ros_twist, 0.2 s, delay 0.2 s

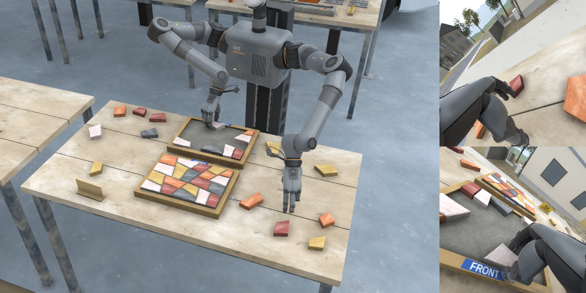R 354 -71 16, 0 1 -100, 100 -4 0, 33, tips 18 18 124, 25 68 125, 6 67 125, -14 43 57. L 651 436 25, -1 1 -100, -88 -48 0, 81, tips 17 3 123, 28 -95 125, 6 -95 125, -13 -40 66. Base. Camera 1748 786 1190, -67 -39 -63, -50 86 0

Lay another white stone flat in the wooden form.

right_twist: {linear: {x: 0.000, y: 0.000, z: 0.000}, angular: {x: 0.00, y: 0.00, z: 0.00}}
right_gripper: {position: 0.019}
right_thumb: {thumb_x: -0.004, thumb_y: -0.062, thumb_z: 0.010}
right_index: {index_x: 0.005, index_y: 0.033, index_z: 0.011}
right_middle: {middle_x: 0.000, middle_y: 0.027, middle_z: 0.008}
right_ring: {ring_x: 0.000, ring_y: 0.000, ring_z: 0.000}
left_twist: {linear: {x: 0.079, y: 0.024, z: 0.058}, angular: {x: 0.00, y: 0.00, z: 0.00}}
left_gripper: {position: 0.074}
left_thumb: {thumb_x: 0.003, thumb_y: -0.024, thumb_z: 0.002}
left_index: {index_x: -0.001, index_y: 0.010, index_z: 0.000}
left_middle: {middle_x: 0.000, middle_y: 0.016, middle_z: 0.000}
left_ring: {ring_x: 0.000, ring_y: 0.000, ring_z: 0.000}
cmd_vel: {linear: {x: 0.000, y: 0.000}, angular: {z: 0.00}}
